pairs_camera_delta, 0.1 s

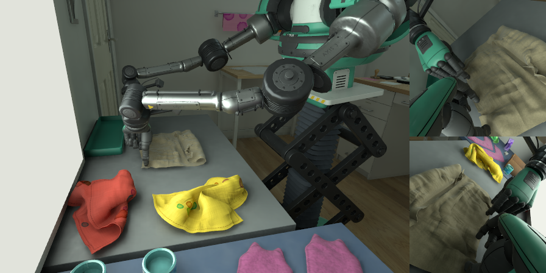R -215 7 857, -2 92 39, 34 38 -86, 28, tips 15 17 125, 15 77 125, 7 44 74, -10 40 66, -21 39 60. L -174 59 737, -2 92 39, 25 38 -89, 28, tips 15 -17 124, 15 -76 126, 6 -44 74, -10 -40 66, -22 -39 60. Base. Camera 1089, 2 -92 -39

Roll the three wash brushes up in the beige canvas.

R: position x=-1 y=+3 z=+0 rotation rx=+0.0 ry=+0.0 rz=+0.1 grip=+1 thumb thumb_x=+0 thumb_y=+0 thumb_z=+0 index index_x=+0 index_y=+0 index_z=+0 middle middle_x=+0 middle_y=+0 middle_z=+0 ring ring_x=+0 ring_y=+0 ring_z=-1 little little_x=+0 little_y=+0 little_z=+0 | L: position x=+0 y=+3 z=+1 rotation rx=-0.1 ry=+0.0 rz=+0.1 grip=-1 thumb thumb_x=+0 thumb_y=+0 thumb_z=+0 index index_x=+0 index_y=+0 index_z=+0 middle middle_x=+0 middle_y=+0 middle_z=+0 ring ring_x=+0 ring_y=+0 ring_z=+0 little little_x=+0 little_y=+0 little_z=-1 | base forward=+0 left=+0 turn_left=+0.0
